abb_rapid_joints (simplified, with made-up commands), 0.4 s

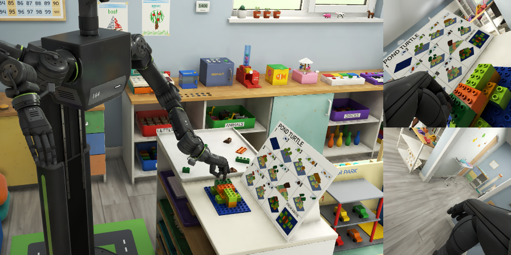R joints 56 139 -60 144 83 -44 46, 277 -442 421, -1 0 -100, 92 -39 -1, 81, tips 13 -10 103, 18 89 104, 3 90 105, -11 90 102, -24 88 86. L joints 10 41 -51 100 -24 -64 91, 477 258 65, 28 12 -95, -87 -38 -31, 0, tips 18 -37 67, 14 -41 104, 5 -37 62, -9 -34 55, -19 -33 50. Torso joints 837. Base. Camera 1013 -1094 910, -42 82 -40, 88 47 5
T_ROB_R: MoveAbsJ [55.6,139.0,-60.2,144.0,82.6,-43.8,46.4], v10, fine, tool0;
T_ROB_R: g_MoveTo 80.6;
T_ROB_R: Set_thumb [12.6,-10.4,103.3];
T_ROB_R: Set_index [17.7,89.0,104.3];
T_ROB_R: Set_middle [3.3,89.6,105.3];
T_ROB_R: Set_ring [-10.5,89.9,102.2];
T_ROB_R: Set_little [-23.6,87.9,85.7];
T_ROB_L: MoveAbsJ [10.0,41.2,-50.5,99.7,-23.7,-63.7,90.6], v10, fine, tool0;
T_ROB_L: g_MoveTo 0.0;
T_ROB_L: Set_thumb [17.6,-37.4,67.3];
T_ROB_L: Set_index [14.4,-40.6,104.4];
T_ROB_L: Set_middle [5.2,-36.6,62.2];
T_ROB_L: Set_ring [-8.6,-33.9,55.5];
T_ROB_L: Set_little [-19.1,-32.6,50.4];
Set_torso [837.3];
Set_base [0.0,0.0,0.0];

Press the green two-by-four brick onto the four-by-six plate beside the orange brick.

T_ROB_R: MoveAbsJ [55.4,138.7,-59.9,143.9,82.4,-44.1,46.8], v10, fine, tool0;
T_ROB_R: Set_thumb [12.5,-10.3,103.3];
T_ROB_L: MoveAbsJ [9.8,40.2,-50.7,97.1,-24.9,-62.1,91.6], v30, fine, tool0;
T_ROB_L: Set_thumb [17.5,-37.3,67.2];
T_ROB_L: Set_index [13.4,-43.5,105.4];
T_ROB_L: Set_middle [5.2,-36.6,62.1];
T_ROB_L: Set_ring [-8.6,-34.1,56.3];
T_ROB_L: Set_little [-18.5,-32.8,50.8];
